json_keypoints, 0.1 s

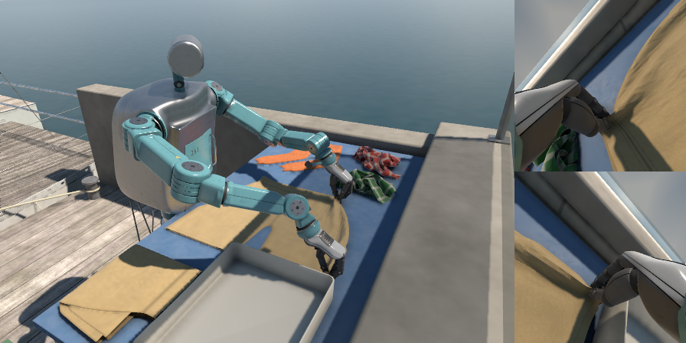R 710 -309 35, 1 -1 -100, 99 -16 1, 0, tips 17 36 124, 22 51 126, 6 48 124. L 667 122 24, 1 0 -100, -99 15 -1, 0, tips 15 -34 124, 21 -48 125, 6 -49 125. Base. Camera 818 -1096 752, -33 83 -46, 93 36 -3
{"right": {"points": [708.9, -308.3, 154.8, 699.8, -307.6, 34.7, 719.5, -310.8, 34.9], "thumb": [17.2, 36.1, 124.3], "index": [22.2, 50.6, 125.8], "middle": [6.0, 47.7, 124.0]}, "left": {"points": [665.5, 122.2, 144.4, 656.7, 124.0, 24.4, 676.5, 120.9, 24.5], "thumb": [14.5, -34.4, 124.3], "index": [21.0, -48.5, 125.0], "middle": [6.0, -49.0, 125.3]}, "base": [0.0, 0.0, 0.000]}

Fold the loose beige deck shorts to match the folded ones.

{"right": {"points": [701.0, -307.6, 177.4, 693.2, -307.0, 57.3, 712.9, -310.1, 57.6], "thumb": [20.0, 71.7, 105.8], "index": [17.4, 24.7, 111.4], "middle": [4.9, 38.0, 117.9]}, "left": {"points": [661.2, 124.0, 155.4, 653.6, 125.5, 35.2, 673.3, 122.4, 35.6], "thumb": [19.7, -71.1, 106.3], "index": [18.1, -24.0, 112.3], "middle": [4.7, -37.5, 118.7]}}
